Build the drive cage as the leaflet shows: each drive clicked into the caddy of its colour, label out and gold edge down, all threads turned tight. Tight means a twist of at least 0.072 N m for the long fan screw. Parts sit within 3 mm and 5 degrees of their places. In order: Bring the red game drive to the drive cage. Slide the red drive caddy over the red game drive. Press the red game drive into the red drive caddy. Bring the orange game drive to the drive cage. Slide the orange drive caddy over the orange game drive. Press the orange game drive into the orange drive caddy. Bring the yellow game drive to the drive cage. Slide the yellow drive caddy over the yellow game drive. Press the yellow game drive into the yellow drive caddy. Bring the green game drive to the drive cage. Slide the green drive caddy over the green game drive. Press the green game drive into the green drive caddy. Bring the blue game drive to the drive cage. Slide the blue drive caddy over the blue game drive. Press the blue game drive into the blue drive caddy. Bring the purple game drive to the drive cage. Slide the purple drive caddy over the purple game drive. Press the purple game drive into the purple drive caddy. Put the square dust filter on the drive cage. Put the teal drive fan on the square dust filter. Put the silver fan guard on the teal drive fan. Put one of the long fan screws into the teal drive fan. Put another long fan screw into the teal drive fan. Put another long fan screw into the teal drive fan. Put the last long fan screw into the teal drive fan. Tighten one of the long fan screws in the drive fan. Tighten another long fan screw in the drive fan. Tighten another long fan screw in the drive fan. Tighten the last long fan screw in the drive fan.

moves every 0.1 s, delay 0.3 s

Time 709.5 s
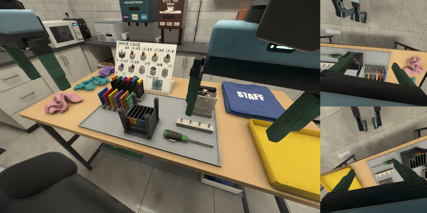C541 R531537277500600500409501541110e596511249 L438533306501600500409500542110e376499264 E525541

hold
R500498500 L500498500
R500493500e498501504 L500493500e500493498
R499486499e496499506 L500486499e500485497
R500480499501500500500e495492505 L500480499501500500500e500480497
R500475499e495486502 L500475499e501477496
R500475499e495482499 L499475499e501476496
R500479500500500499500e497480497 L499479499e500477496
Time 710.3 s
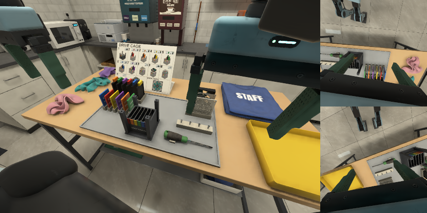C541 R532536278500600500409500541110e596514252 L438532307501600501409500542110e377498264 E525541

R500480500e498479496 L500480500e500477496
R499479499e498479496 L500480500500500499500e500477497
R500479499e498479495 L500479499e499476496
R500479500501500500500e498478494 L500479499501500500500e500475496
R500479500e498479494 L500479500e500475496
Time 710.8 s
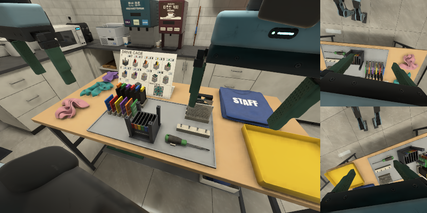C541 R533535282501600500409501541110e595516255 L440531310501600501409501542110e379497266 E525541

R500480500e497480494 L500480500e500475496
R500480500e497480493 L499480500e500474495
R499481500e496480492 L499481500e500473495
R500479500e496479491 L500480500e501471495
R500482501e496481490 L501482500e502471495
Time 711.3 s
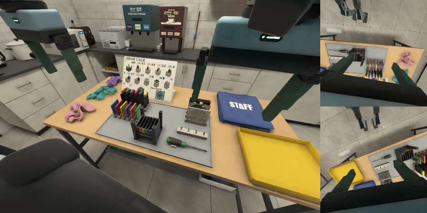C541 R536537288501600501409501541110e597517258 L443533317501600502409500542110e382497270 E525541

R501489502499500500500e496484489 L501488502499500500500e503473497
R502497503e498492492 L501496503e503482500
R502502503499500501500e500500497 L501501503499500501500e502494503
Le502501504
hold
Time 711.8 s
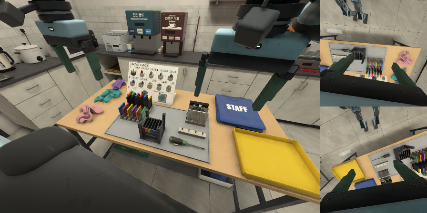C541 R541543299501600501409501541110e600521263 L448538328501600501409500542110e389496279 E525541

L500497499
hold
B501501500
B505505502
B511511506
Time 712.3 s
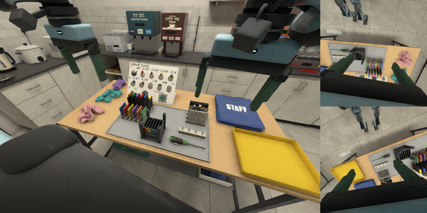C541 R542543300500600500409500541110e600522263 L448539328500600501409500542110e389496280 E525541

B518517509
B524523511
B528528513
R499500502 B531531515
B533533516
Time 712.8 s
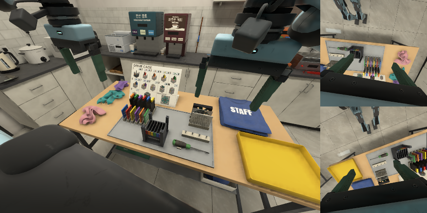C541 R541543300500600500409500541110e600522264 L448539328500600501409500542110e389496280 E525541

B535534517
B535534517
B533533516
B530530515
B527526513
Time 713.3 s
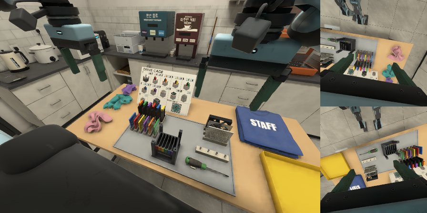C541 R541543299500600500409500541110e600522263 L448539328500600501409500542110e389496279 E525541

B522522511
L501499498500500500500 B516516508
B510510505
hold
hold
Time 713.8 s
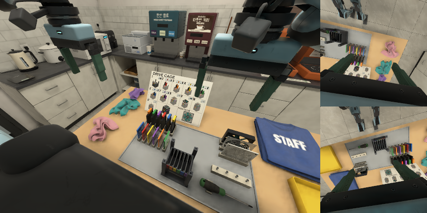C541 R541543299500600499409501541110e600522263 L448539328500600500409500542110e389496279 E525541

hold
hold
hold
hold
hold
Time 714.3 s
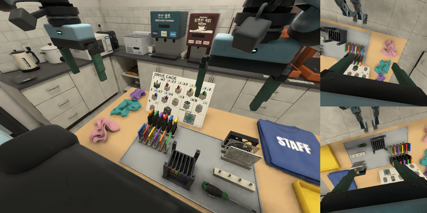C541 R541543300500600500409500541110e600522264 L448539328500600501409500542110e389496280 E525541

hold
E498500
E481504
E453510
E425516
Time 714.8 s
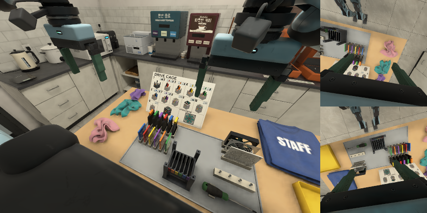C541 R541543300500600500409500541110e600522264 L448539328500600500409500542110e389496279 E525541

E413519
E423517
E451511
hold
hold
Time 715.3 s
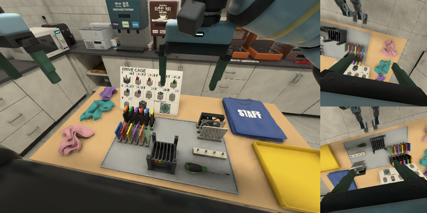C545 R513542309500600500400500507110e581520295 L416537303500600500400500508110e377494237 E505545

hold
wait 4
L500500501
L499501503502501500500
L498501505504502500500
L497501507505502500500
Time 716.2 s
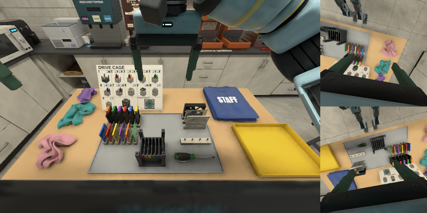C546 R507541309500600500400500499110e575520301 L410537296500600500400500499110e377493227 E500546

L496500510507503500500e498502496
L495500513509504500500e497503494
L494500515511505500500e496505494
L493500518512506500500e494507494
L493498520514507501500e494508494
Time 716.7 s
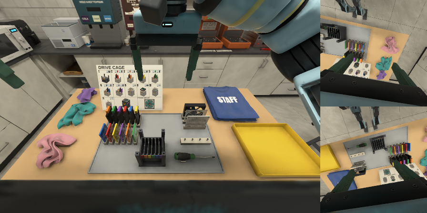C546 R507541309500600500400500499110e575520301 L408537300500599510400500504110e375495225 E500546

L493496522516508502500e493509493
L492494524517509502500e493511493
R500500500 L492491525519510503500e492512492
L493489526520510504500e491514493
L494484526522511506500e492513492
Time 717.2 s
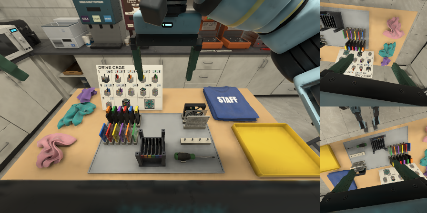C546 R507541309500600500400500499110e575520301 L404536311501593536401495516110e372500222 E500546

L494483526523513507500e491515493
L497478526525514508500e491517493
L499475524526514510500e491517494
L502473521527515512500e491520496
L505467518529516513500e491520495
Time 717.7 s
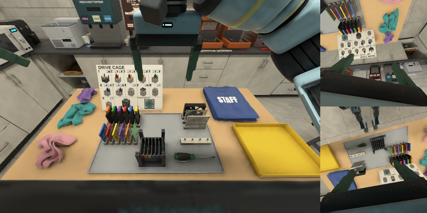C546 R507541309500600500400500499110e575520301 L400528325504572569409474532110e367508218 E500546

L507467515529515514500e491521498
L510463510531515515500e492522500
L510465506531514516500e492524501
L509468503531512516500e492526503
L507474501529510515500e492527504
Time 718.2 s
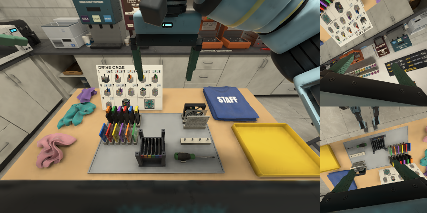C546 R507541309500600500400500499110e575520301 L402511336515529594431435531110e363519217 E500546

L506483501526508514500e493527508
L507489501524507513500e494527510
L511495500522508513500
L517500498520509514500
L523504496520510515500
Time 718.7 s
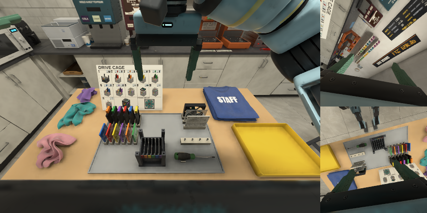C546 R507541309500600500400500499110e575520301 L406497337532485593459409499110e359532220 E500546

L529509495519511517500
L534514493519512518500
L539521492518513519500e501518522
L543525489517514520500
L551531485519517524500
